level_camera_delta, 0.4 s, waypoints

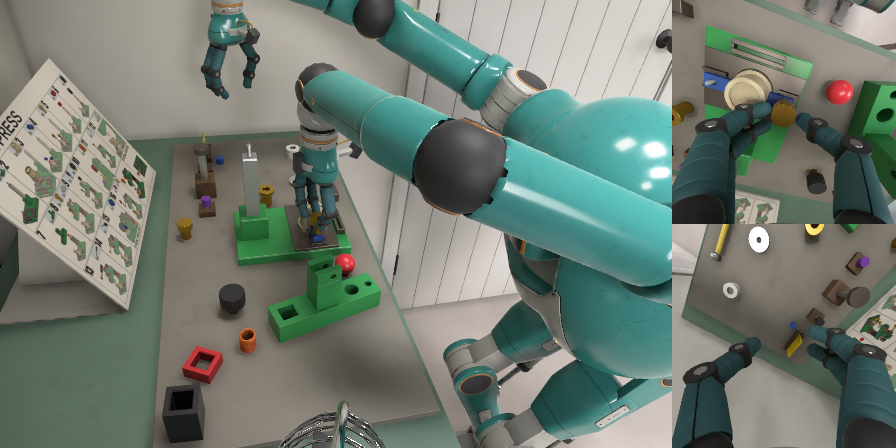R -191 392 972, 1 100 0, -65 1 -76, 51, tips 0 -35 145, 12 34 146, -12 34 146. L -10 506 686, -1 100 3, 46 3 -89, 27, tips 0 22 145, 12 -22 146, -12 -22 147. Base. Camera 599, 3 61 80, 100 -5 0

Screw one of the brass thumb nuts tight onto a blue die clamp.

R500501500t500500500i500500500m500500500 L501500501500393498501t500501500i500499500m500499499 B500500500
